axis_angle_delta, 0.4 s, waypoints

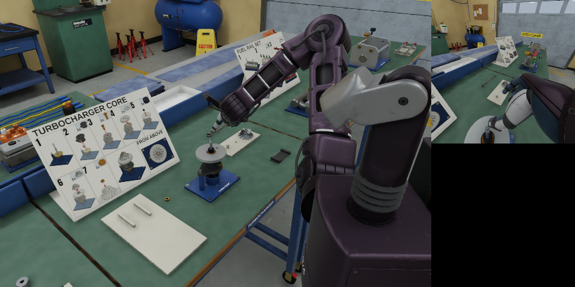R 299 -524 222, 49 -33 -81, -49 -87 5, 37, tips 12 6 104, 12 74 106, 6 36 62, -8 34 56, -18 33 50. Base. Camera 252 360 716, 6 -84 -54, -100 -5 -3

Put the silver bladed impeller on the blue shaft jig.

position: -5.3 -13.7 -3.2; rotation: -0.02 -0.16 -0.99 0.9; gripper: 3.7; thumb: 0.0 0.0 0.0; index: 0.0 0.0 0.0; middle: 0.0 0.0 -0.1; ring: 0.0 0.0 0.0; little: 0.0 0.0 0.0
base: 0.0 0.0 0.0
